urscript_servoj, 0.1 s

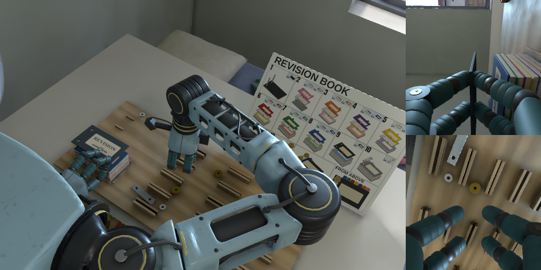R joints 97 47 -97 117 93 -86 55, 408 -143 160, 0 0 -100, 96 27 0, 17, tips 19 -16 131, 19 16 131, -19 16 131, -19 -16 131. L joints 23 36 -101 121 -74 -93 98, 350 61 91, 100 -7 0, 0 0 -100, 0, tips 19 5 130, 19 -8 131, -19 -7 130, -19 5 130. Torso joints 672. Base. Camera -67 -373 897, 60 24 -77, 47 -88 9
servoj([1.6862, 0.8215, -1.6922, 2.0502, 1.6220, -1.5055, 0.9520]) # right
rq_move(217) # right
set_thumb([0.019, -0.016, 0.131]) # right
set_index([0.019, 0.016, 0.131]) # right
set_middle([-0.019, 0.016, 0.131]) # right
set_ring([-0.019, -0.016, 0.131]) # right
servoj([0.3937, 0.6232, -1.7602, 2.1112, -1.2870, -1.6246, 1.7024]) # left
rq_move(255) # left
set_thumb([0.019, 0.005, 0.130]) # left
set_index([0.019, -0.008, 0.131]) # left
set_middle([-0.019, -0.007, 0.130]) # left
set_ring([-0.019, 0.005, 0.130]) # left
set_torso([0.672])
set_base([0.000, 0.000, 0.0000])

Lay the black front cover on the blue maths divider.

set_thumb([0.019, -0.017, 0.131]) # right
set_index([0.019, 0.017, 0.131]) # right
set_middle([-0.019, 0.017, 0.131]) # right
set_ring([-0.019, -0.017, 0.131]) # right
servoj([0.3930, 0.6294, -1.7566, 2.1220, -1.2712, -1.6204, 1.7204]) # left
set_thumb([0.019, -0.018, 0.116]) # left
set_index([0.019, 0.027, 0.106]) # left
set_middle([-0.019, 0.026, 0.106]) # left
set_ring([-0.019, -0.025, 0.108]) # left
